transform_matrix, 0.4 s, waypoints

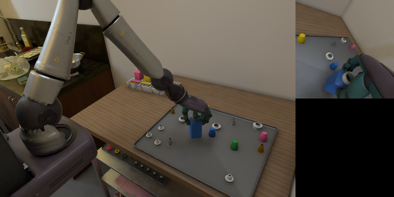R 482 -261 103, 1 -2 -100, 63 -78 2, 39, tips 15 18 124, 24 72 126, 7 72 125, -9 41 58, -21 40 53. Base. Camera -98 -552 627, 63 57 -53, 62 -78 -11
matrix: 0.781 0.625 0.013 0.482 0.625 -0.780 -0.020 -0.261 -0.003 0.024 -1.000 0.103; gripper: 0.039; thumb: 0.015 0.018 0.124; index: 0.024 0.072 0.126; middle: 0.007 0.072 0.125; ring: -0.009 0.041 0.058; little: -0.021 0.040 0.053
base: 0.000 0.000 0.000

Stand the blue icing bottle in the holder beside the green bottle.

matrix: 0.570 0.821 0.015 0.567 0.822 -0.570 -0.018 -0.173 -0.006 0.023 -1.000 0.113; gripper: 0.024; thumb: 0.017 0.040 0.119; index: 0.023 0.061 0.123; middle: 0.006 0.061 0.122; ring: -0.010 0.042 0.056; little: -0.021 0.041 0.052
